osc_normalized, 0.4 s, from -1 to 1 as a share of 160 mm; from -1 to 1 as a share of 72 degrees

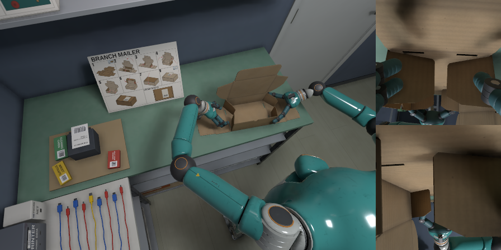R 503 -117 48, 7 86 -51, -100 9 1, 126, tips 0 -92 134, 12 76 146, -12 78 144. L 534 140 56, -6 -70 -71, 100 -9 1, 76, tips 0 47 146, 12 -46 147, -12 -46 147. Base. Camera 93 478 959, 43 -15 -89, -30 -95 1

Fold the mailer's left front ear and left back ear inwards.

[0.000, 0.000, 0.000, 0.000, 0.000, 0.000, -1.00, 0.000, 0.054, 0.025, 0.000, -0.046, 0.008, 0.000, -0.048, 0.014, 0.004, 0.045, 0.003, 0.022, 0.001, 0.001, -0.40, 0.000, 0.023, -0.002, 0.000, -0.026, 0.000, 0.000, -0.024, -0.003, 0.000, 0.000, 0.000]
